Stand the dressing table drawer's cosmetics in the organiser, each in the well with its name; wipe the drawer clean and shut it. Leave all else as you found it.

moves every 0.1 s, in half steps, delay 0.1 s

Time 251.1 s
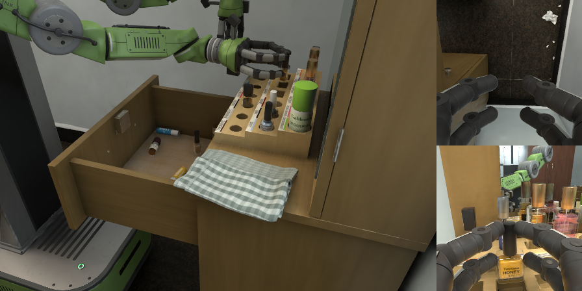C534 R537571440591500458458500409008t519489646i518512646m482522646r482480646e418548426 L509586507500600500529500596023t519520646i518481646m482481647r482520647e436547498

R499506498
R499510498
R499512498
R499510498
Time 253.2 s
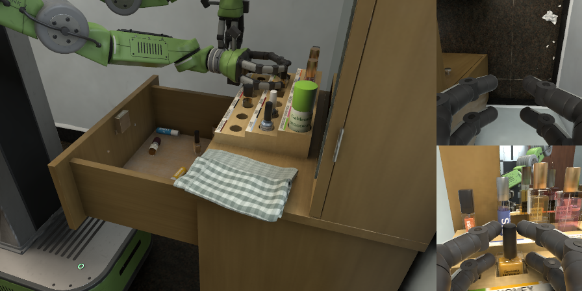C534 R537578440591500458458500409015t519485647i518516647m482525646r482476647e420548427 L509586507500600500529500596023t519520646i518481646m482481647r482520647e436547498

Rm500503500r500497500
Rt500497500m500499500r500501500
Rm500497500r500503500
Rm500496500
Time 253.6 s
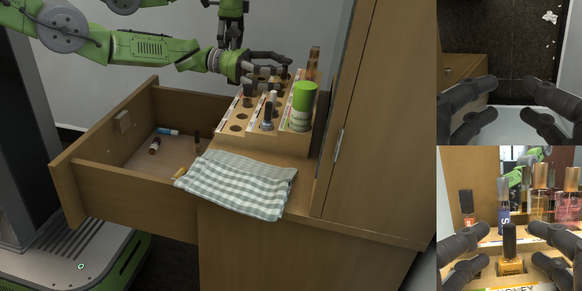C534 R537578440591500458458500409037t519474647i518527647m482531647r482471647e420548427 L509586507500600500529500596023t519520646i518481646m482481647r482520647e436547498

hold
hold
R479492507
R457486509501500502500
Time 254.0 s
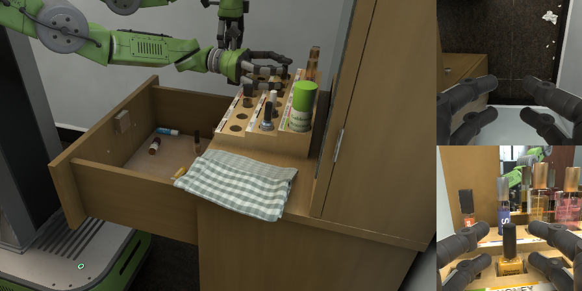C534 R537578440591500458458500409037t519473647i518527647m482527647r482473647e420548427 L509586507500600500529500596023t519520646i518481646m482481647r482520647e436547498

R430482497502500514500
R412480480507500529500e410530449 Le502502499
R408486474510498545500
R414498479511494555500
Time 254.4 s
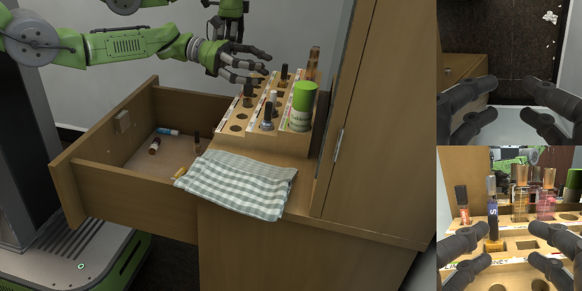C534 R522575439590515459459497409037t519473647i518527647m482527647r482473647e406553421 L509586507500600499529501596023t519520646i518481646m482481647r482520647e436547498

R421514489509488562500
R428528498507484563500
R435542506505480561500
R438554511505478561500
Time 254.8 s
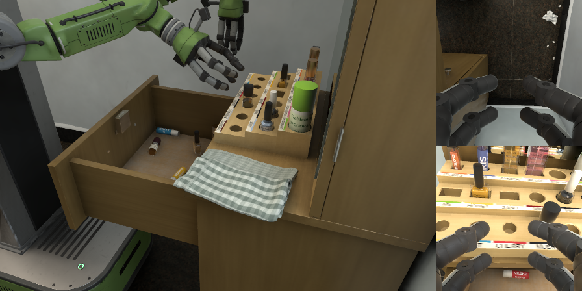C534 R506580437579554469472487405037t519473647i518527647m482527647r482473647e395550412 L509586507500600500529500596023t519520646i518481646m482481647r482520647e437547498

R445560513503476562500
R454560513503474562500
R461558510505474561500
R465558509507474561500
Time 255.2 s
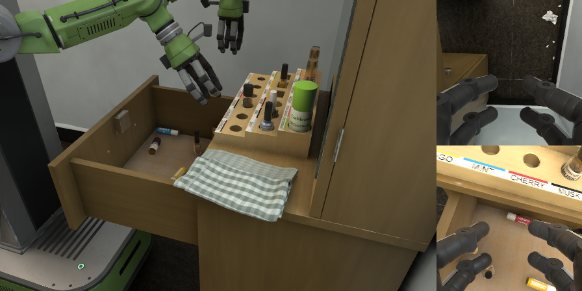C534 R495593441553583483496482402037t519473647i518527647m482527647r482473647e395546411 L509586507500600500529500596023t519520646i518481646m482481647r482520647e437547498

R469558508510476560500
R470560505512476557500
R468560506512478551500
R469560508509482543500
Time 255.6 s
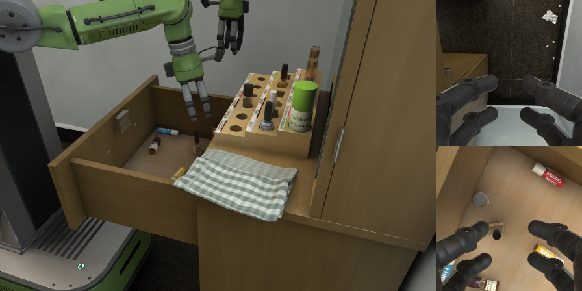C534 R487606443517598495520491402038t519473647i518527647m482527647r482473647e405542413 L509586507500600500529500596023t519520646i518481646m482481647r482520647e437547498

R473550507507488529500
R478534505504494513500
R488516502503498503500
hold
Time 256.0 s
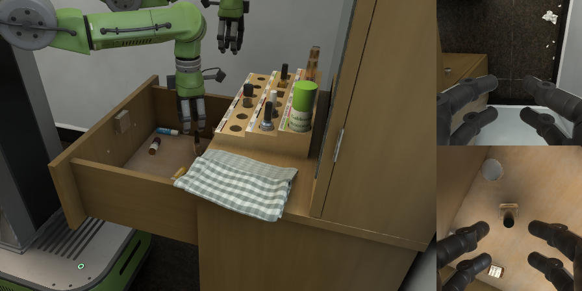C534 R482615444500600499528500404038t519473647i518527647m482527647r482473647e412542415 L510586507500600500529500596023t519520646i518481646m482481647r482520647e436547498

hold
hold
Rt500503500i500497500m500497500r500503500
Rt500505500i500495500m500495500r500505500
Rt500505500i500495500r500505500
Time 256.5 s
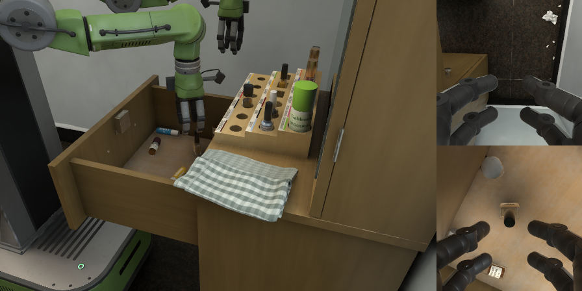C534 R482616444500600500528500404035t519475647i518526647m482526647r482474647e412542414 L509586507500600500529500596023t519520646i518481646m482481647r482520647e437547498

Rt500504500i500495500m500495500r500505500
Rt500503499i500496499m500496499r500504499
Rt500507498i500491497m500491497r500509497
R497500499t500501500i500498500m500499500r500501500
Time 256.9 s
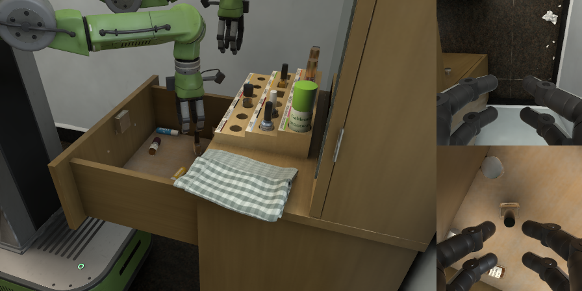C534 R482616444500600500528500404024t519480646i518520646m482520646r482480646e412542414 L509586507500600500529500596023t519520646i518481646m482481647r482520647e437547498

R497508499t500504499i500494499m500494499r500506499
R497518499500502500500t500497501i500504502m500503502r500497502
R497524499499502498500i500503501
R497524499
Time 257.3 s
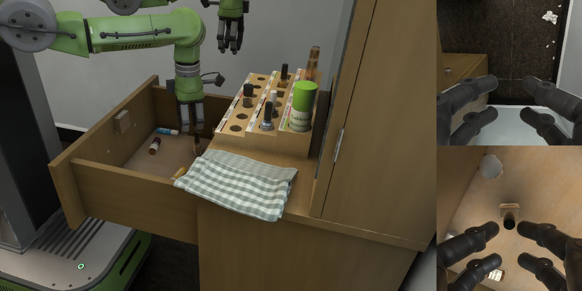C534 R482618444500600500527500404019t519482646i518517646m482517646r482483646e412543414 L509586507500600500529500596023t519520646i518481646m482481647r482520647e437547498

R497522499
R497520499
R498512501501502497500
hold
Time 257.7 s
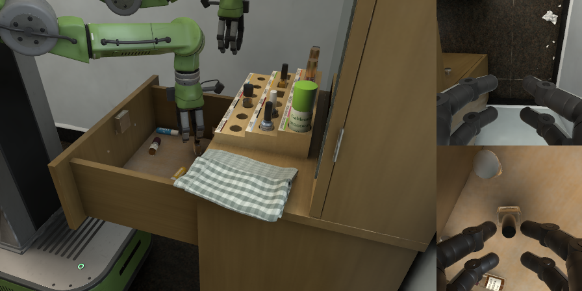C534 R482623444500600499527499404023t519480646i518519646m482519647r482481647e412544415 L509586507500600500529500596023t519520646i518481646m482481647r482520647e437547498

hold
R499498498
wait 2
Rt500504500i500495500m500495500r500505500
hold
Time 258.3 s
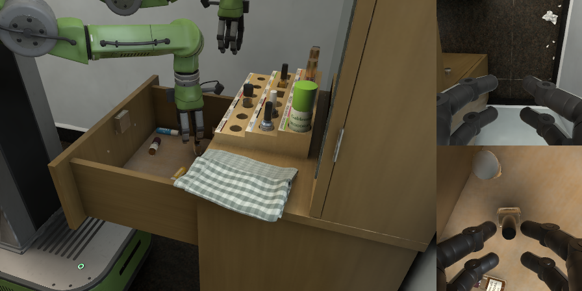C534 R482623444501600500526500403023t519480646i518519647m482519647r482481647e412545414 L509586507500600500529500596023t519520646i518481646m482481647r482520647e437547498

Rt500505500i500495500m500495500r500506500
Rt500504500i500495500m500494500r500506500
Rt500504500i500495500m500495500r500506500
Rt500505500i500498500m500494500r500506500
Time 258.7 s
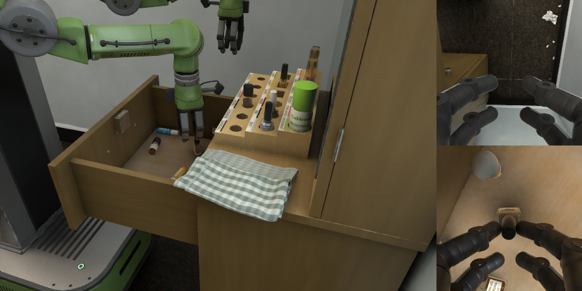C534 R482623444501600500526500403012t519486647i518514647m482513647r482488647e412545414 L509586507500600500529500596023t519520646i518481646m482481647r482520647e437547498

Rt500499500i500500499m500494500r500506500
Rm500494500r500506500
Rt500504498i500494498m500495498r500505498
Rt500513495i500483493m500486492r500514492
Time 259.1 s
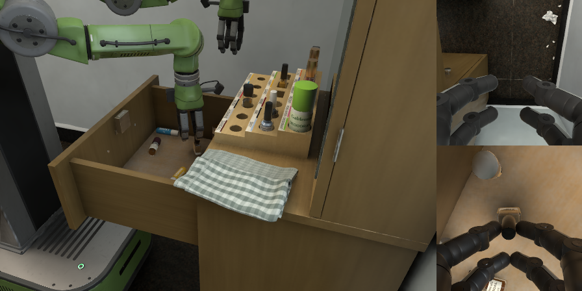C534 R482623444501600500526500403013t519485647i518514646m482507647r482493647e412545414 L509586507500600500529500596023t519520646i518481646m482481647r482520647e437547498

Rt500519492i500474488m500477486r500523486
Rt500520490i500471485m500475484r500525484
Rt500519491m500476485
Rm500476486
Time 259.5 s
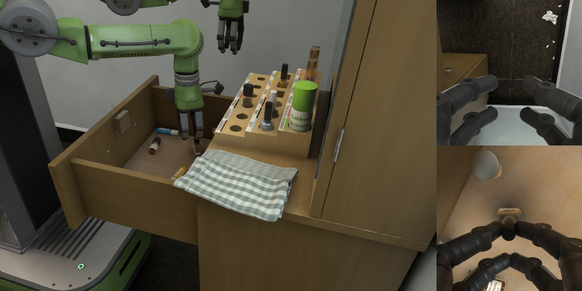C534 R482623444501600500526500403007t519488646i518512646m482505645r482495645e412545414 L509586507500600500529500596023t519520646i518481646m482481647r482520647e437547498

Rt500517492i500476488m500480488r500521488
Rt500511496i500484494m500487494r500513494
Rt500509497i500487495m500490496r500510495
R501488497
R505468496
R517440495503502501500
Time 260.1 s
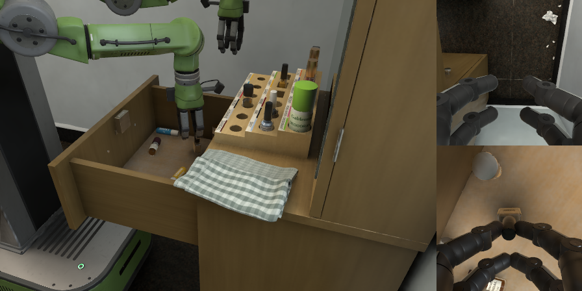C534 R483621444501600500526500403009t519488647i518512647m482506646r482495646e412544414 L509586507500600500529500596023t519520646i518481646m482481647r482520647e437547498

R531416492507504502500
R541404489513508502500t500510495i500485493m500488494r500512494
R543400489518512503500t500512494i500482491m500485492r500515492
R542398487520516504500t500514493i500479490m500483490r500517490
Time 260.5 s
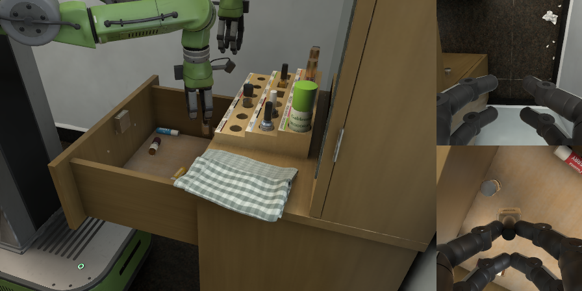C534 R489605443500600507522507403008t519488647i518512646m482506646r482495646e415539413 L509586507500600500529500596023t519520646i518481646m482481647r482520647e437547498

R542396487521520506500t500509496i500487494m500490495r500510495
R542398487521522506500t500511495i500484493m500487493r500513493
R542398487519524507500t500509496i500487494m500490495r500510495
R546402486511526507500
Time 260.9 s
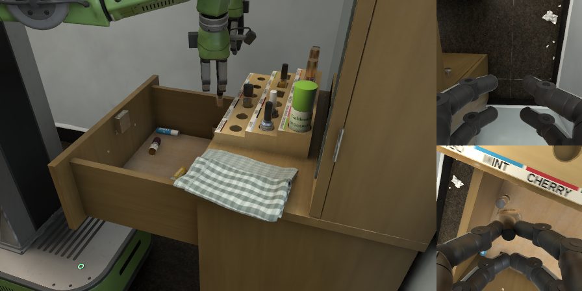C534 R498584441499598521507521403008t519488646i518512646m482506645r482495645e423531411 L509586507500600500529500596023t519520646i518481646m482481647r482520647e437547498

R555406483500530508500
R569424478485532507500
R583450472472534505500
R588476468467530502500t499510496i500485494m500488495r500512495e586438525
